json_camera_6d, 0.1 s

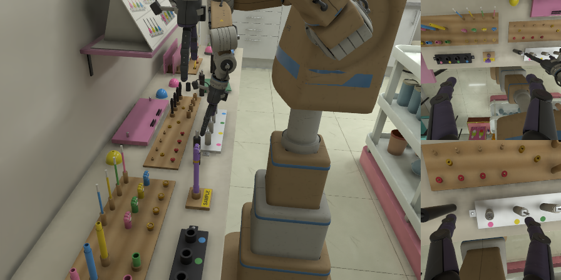R -7 -65 1209, -23 79 57, 25 -52 82, 126, tips 0 -74 147, 0 73 147. L -50 -181 810, -3 85 52, 11 -52 85, 126, tips 0 75 146, 0 -74 147. Base. Camera 677, 3 -85 -52
{"right": {"position": [-0.007, -0.065, 1.209], "rotation": [-0.942, -0.326, 0.076, 0.246, -0.520, 0.818], "gripper": 0.126, "thumb": [0.000, -0.074, 0.147], "index": [0.000, 0.073, 0.147]}, "left": {"position": [-0.050, -0.181, 0.810], "rotation": [-0.994, -0.080, 0.079, 0.109, -0.515, 0.850], "gripper": 0.126, "thumb": [0.000, 0.075, 0.146], "index": [0.000, -0.074, 0.147]}, "base": [0.000, 0.000, 0.000]}

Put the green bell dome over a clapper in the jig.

{"right": {"position": [-0.008, -0.066, 1.208], "rotation": [-0.942, -0.326, 0.076, 0.246, -0.520, 0.818], "gripper": 0.124, "thumb": [0.000, -0.069, 0.146], "index": [0.000, 0.068, 0.146]}, "left": {"position": [-0.050, -0.181, 0.810], "rotation": [-0.994, -0.081, 0.079, 0.109, -0.514, 0.851], "gripper": 0.126, "thumb": [0.000, 0.075, 0.146], "index": [0.000, -0.074, 0.147]}, "base": [0.000, 0.000, 0.000]}
